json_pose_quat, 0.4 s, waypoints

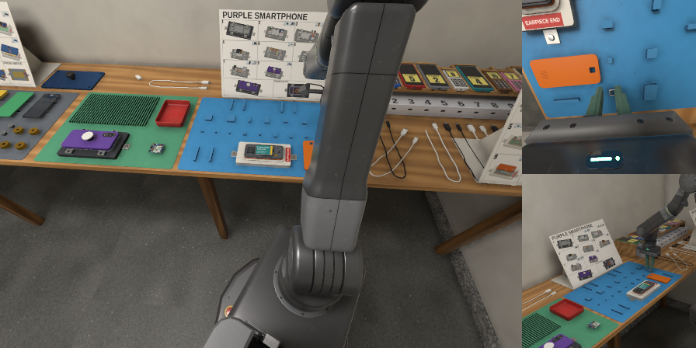R 500 141 46, 0 1 -100, 90 43 0, 20. Base. Camera -105 37 598, 51 29 -81, 50 -87 0
{"arm": {"position": [0.500, 0.141, 0.046], "rotation": [0.003, -0.534, -0.845, -0.004], "gripper": 0.020}, "base": [0.000, 0.000, 0.000]}

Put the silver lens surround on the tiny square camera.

{"arm": {"position": [0.513, 0.131, 0.029], "rotation": [-0.001, -0.536, -0.844, 0.000]}}
